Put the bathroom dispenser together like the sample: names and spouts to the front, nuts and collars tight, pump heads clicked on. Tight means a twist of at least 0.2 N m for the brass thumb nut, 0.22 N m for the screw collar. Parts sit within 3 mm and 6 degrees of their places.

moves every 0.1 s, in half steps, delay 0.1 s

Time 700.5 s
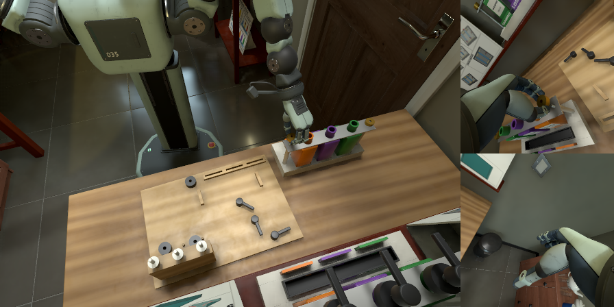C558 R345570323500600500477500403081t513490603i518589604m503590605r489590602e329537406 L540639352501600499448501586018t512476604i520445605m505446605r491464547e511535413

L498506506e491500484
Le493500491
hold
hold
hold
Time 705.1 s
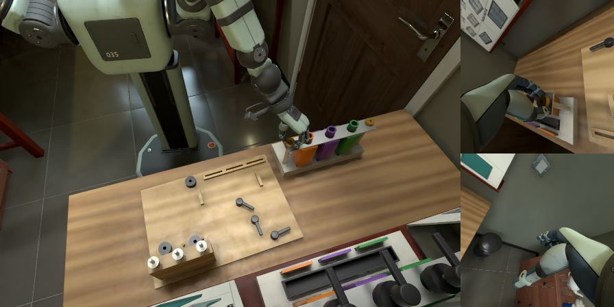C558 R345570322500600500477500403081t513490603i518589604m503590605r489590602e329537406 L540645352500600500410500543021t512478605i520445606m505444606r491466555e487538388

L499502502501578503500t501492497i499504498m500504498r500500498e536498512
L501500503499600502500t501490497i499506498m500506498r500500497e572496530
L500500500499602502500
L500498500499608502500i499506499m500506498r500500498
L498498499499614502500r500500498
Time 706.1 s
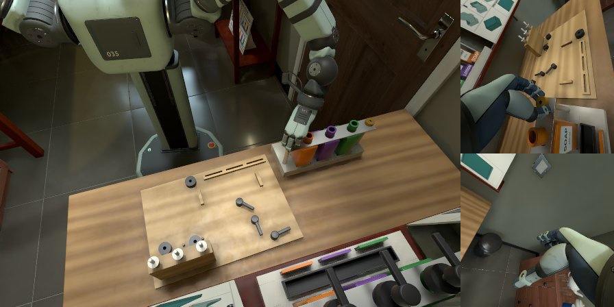C558 R345570323500600500477500403081t513490603i518589604m503590605r489590602e329537406 L540645352501600500565500576018t513478604i520447605m505446605r491466550e522551398

L496498500499616502500t500491498i500502499m500502499r500500499
L494498500499614502500t500497500i500501500m500501500r500501500
L494498500500608500500t500501500i499500500m500499500r500501501
L496498500500570500500i500499500
Li500499500m500498500
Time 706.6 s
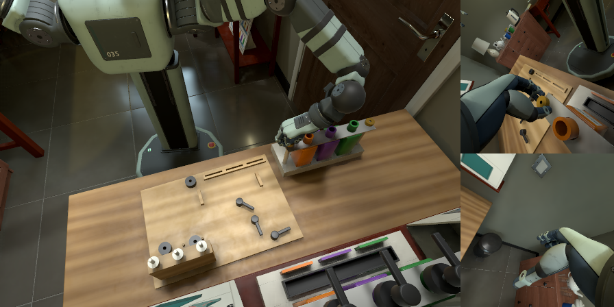C558 R345570322500600500477500403081t513490603i518589604m503590605r489590602e329537406 L540645352500600499600500497021t514480605i519446605m505446605r491466549e530566394

Lt499500500i500499500
Lt499502500i500497500m500497500
Lt499506499i500492500m500493500r500500502
Lt499506499r500500504
Lt500503500r500500504
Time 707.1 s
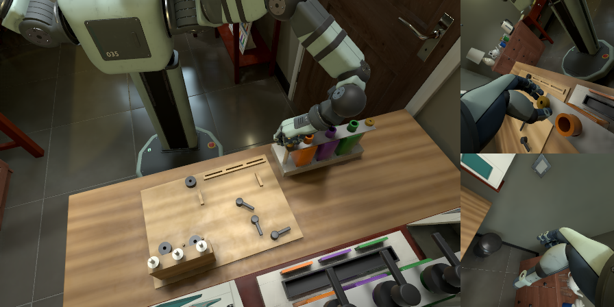C558 R345570323500600500477500403081t513490603i518589604m503590605r489590602e329537406 L540645352500600500600500493030t513483604i520440605m505440605r491466551e531568393

L496498500r500500503
Lr500500502
L497498503t500499500
Lr500500501
hold
L499498502500476500500
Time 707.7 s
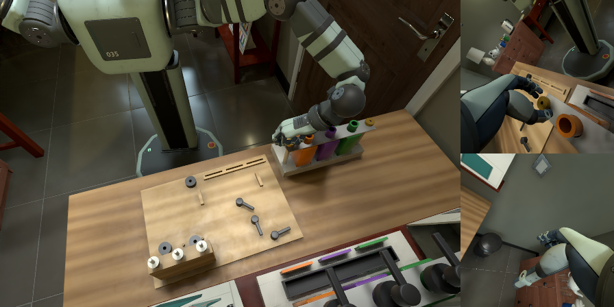C558 R345570323500600500477500403081t513490603i518589604m503590605r489590602e329537406 L539645352500600500600500493035t513485604i520437605m505437605r491467555e531568393

L499496502498432499500
L499494502498398499500
L501494503499386497500
L499496502501386498500
L500498500500386500500
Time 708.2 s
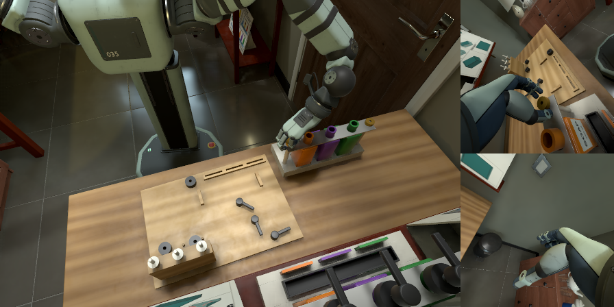C558 R345570323500600500477500403081t513490603i518589604m503590605r489590602e329537406 L540645352500600500572500569035t513485604i520437605m505437605r491467555e523553397

L500500500500386500500
L499500502501386498500
L497498501501384498500
L497498501499386497500
L497498501499388497500t500497500i500503500m500502500
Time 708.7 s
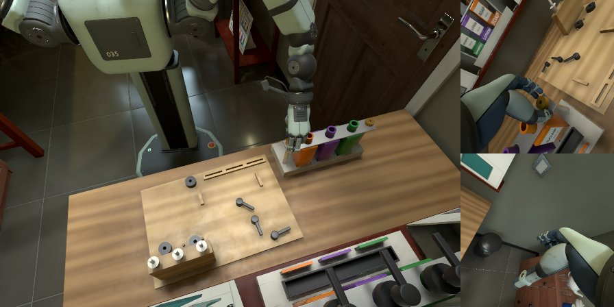C558 R345570323500600500477500403081t513490603i518589604m503590605r489590602e329537406 L540645352500600501487499599035t513485604i520437605m505437605r491467555e510541398

L499498502501394498500t500493500i500506500m500506500e396490452
L500498500501400498500t500490500i500504500m500509500
L502498501499400497500t500496500i500505500m500504500
L500500500498408499500t500496500i500504500m500499500
L498500499498474499500t500501500i500504500
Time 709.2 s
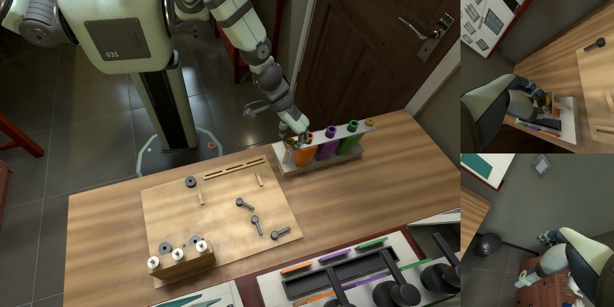C558 R345570322500600500477500403081t513490603i518589604m503590605r489590602e329537406 L540645352500600500410500543022t513477604i520444605m505443605r491467555e480541384

L499502502500554500500t500497499i500501499m500503499e536494512
L500502504501596503500t500493498i500502499m500506499r500499498e580488533
L503500503499602502500t501490497i499503498m500507498r500500497
L500498500499606502500i499505499
L500498500499612502500r500500498
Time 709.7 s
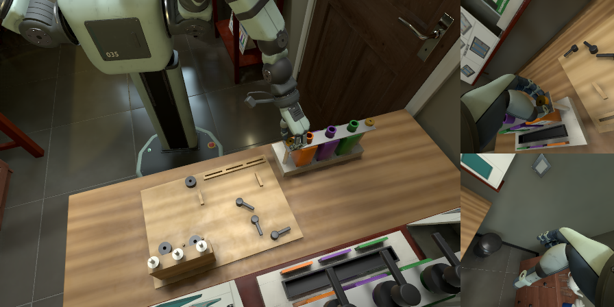C558 R345570323500600500477500403081t513490603i518589604m503590605r489590602e329537406 L540645352500600500449500586018t514475604i520444605m505444605r491466553e493539390

L499498497497616501500t499491498r500500498
L499498497497618501500i500503499m500505499r500500498
L498496499497618501500m500504499r500500498
L498496499497616501500
L498498499500616500500t499488497i500501500r500499498
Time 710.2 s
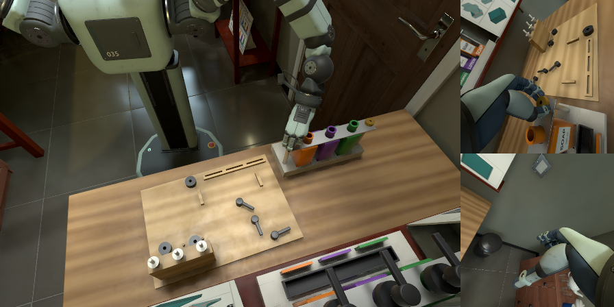C558 R345570323500600500478500403081t513490603i518589604m503590605r489590602e329537406 L540645352500600499556500583019t514477604i520446604m505445605r491466550e520549398

L498496499500616500500t499489497r500499498
L498496499500616500500t499494499m500501500r500500499
L498498499498616499500t499500500i500501500m500499500r500501501
L498498499498566499500t499501500i500500499e522542493
L496496500500478500500i500499500m500499500
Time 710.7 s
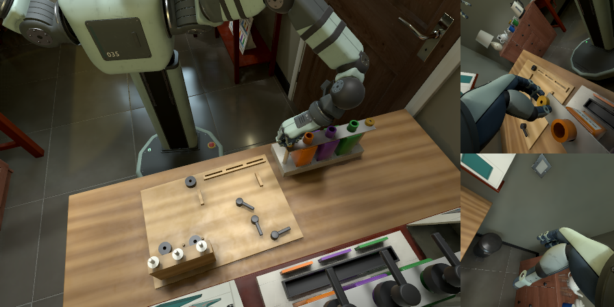C558 R345570322500600500477500403081t513490603i518589604m503590605r489590602e329537406 L540645352501600498600499505021t514478605i520445605m505444605r491466549e530566394

L493496502502412501500t500501500m500499500
L497496503500388500500i500499500m500498500
L497498503500382500500t501504499i500495500m500495500r500500501
L497498501500384500500t500505499i500494500m500494500r500500503
L498500499500386500500t499506499r500500504e445444504
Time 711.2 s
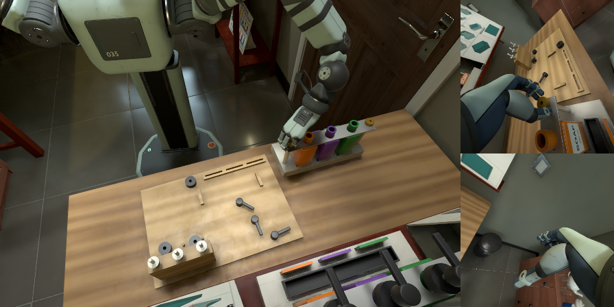C558 R345570323500600500477500403081t513490603i518589604m503590605r489590602e329537406 L540645352500600500556500583030t514483604i520441605m505440605r491466551e521549399

L500500500501386498500t499502500i500497500m500497500r500500504
L500500500501386498500r500500503
L499498502501386498500i500498501
L499498502499388497500t500496500i500502500m500503500r500500501
L499498502499394497500t500493500i500506500m500507500e395490451
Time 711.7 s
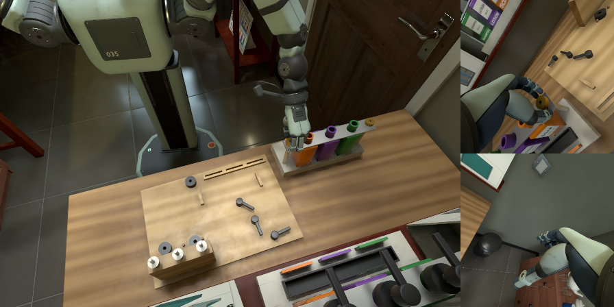C558 R345570323500600500477500403081t513490603i518589604m503590605r489590602e329537406 L540645352500600501467499594035t513485604i520437605m505437605r491467555e506540396

L498500499500400500500t500490500i500505500e409500459
L500498500500398500500t500496500i500504500e414510456
L501498503499402497500t500497500i500504500m500499500
L500498500499436497500t500497500i500504500
L500500500i500501500m500502500
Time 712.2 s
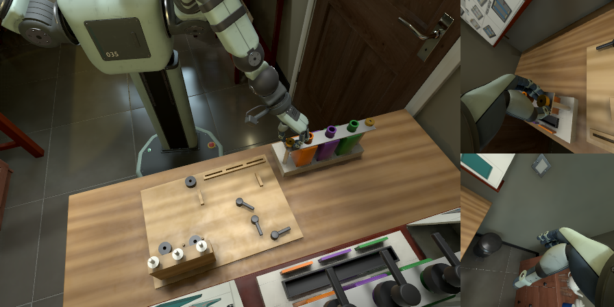C558 R345570322500600500477500403081t513490603i518589604m503590605r489590602e329537406 L540645352501600500406501535022t513477604i520444605m505442605r491467555e482540385

L501500503500494500500t500494498i499502499m500505499r500500498
Lt500498499i499500499m500503499
L501500503500500500500t500497499i499501499r500500497
L499500502500508500500t500495499i500502500m500503499
L499500502501544503500t500494499r500500498
